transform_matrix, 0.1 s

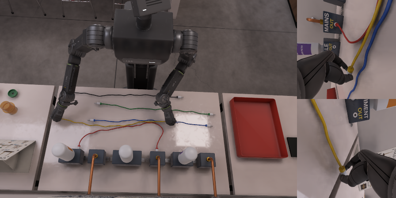R 305 -540 30, -1 -61 -79, 100 -3 1, 5, tips 12 26 104, 13 50 105, 6 38 53, -8 36 47, -18 35 42. L 299 227 32, 5 62 -78, -100 9 0, 3, tips 12 -29 105, 13 -53 106, 6 -37 53, -8 -34 49, -18 -33 44. Base. Camera 723 -6 1381, -40 4 -92, -3 100 6
right matrix: 0.028 0.999 -0.015 0.305 0.790 -0.031 -0.612 -0.540 -0.612 0.006 -0.791 0.030; gripper: 0.005; thumb: 0.012 0.026 0.104; index: 0.013 0.050 0.105; middle: 0.006 0.038 0.053; ring: -0.008 0.036 0.047; little: -0.018 0.035 0.042
left matrix: -0.074 -0.996 0.055 0.299 -0.781 0.092 0.617 0.227 -0.620 0.003 -0.785 0.032; gripper: 0.003; thumb: 0.012 -0.029 0.105; index: 0.013 -0.053 0.106; middle: 0.006 -0.037 0.053; ring: -0.008 -0.034 0.049; little: -0.018 -0.033 0.044
base: 0.000 0.000 0.000

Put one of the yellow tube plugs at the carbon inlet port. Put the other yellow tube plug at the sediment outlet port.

right matrix: -0.116 0.988 0.097 0.307 0.783 0.151 -0.604 -0.536 -0.611 0.006 -0.791 0.052; gripper: 0.000; thumb: 0.013 0.034 0.102; index: 0.014 0.042 0.102
left matrix: -0.202 -0.967 0.156 0.304 -0.758 0.255 0.600 0.214 -0.620 0.003 -0.784 0.054; gripper: 0.000; thumb: 0.014 -0.043 0.101; index: 0.015 -0.041 0.103; ring: -0.008 -0.035 0.047; little: -0.018 -0.034 0.044
